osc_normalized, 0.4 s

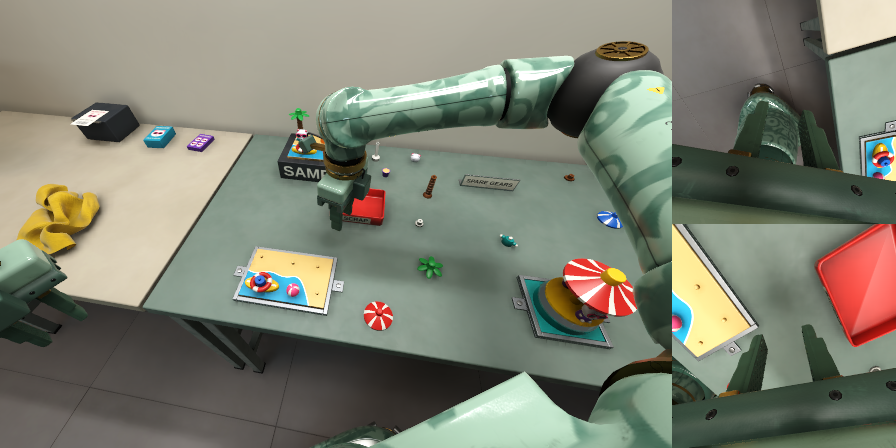R 509 -160 93, 0 1 -100, 69 -73 -1, 38. L 427 286 132, -1 -1 -100, 53 -85 0, 33. Base. Head -20 50. Camera 178 -26 496, 60 -22 -77, -34 -94 0

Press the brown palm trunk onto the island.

[0.165, -0.618, 0.022, -0.002, -0.008, -0.346, 0.31, 0.000, 0.000, 0.000, 0.000, 0.000, 0.000, 0.40, 0.000, 0.000, 0.000, 0.000, 0.000]
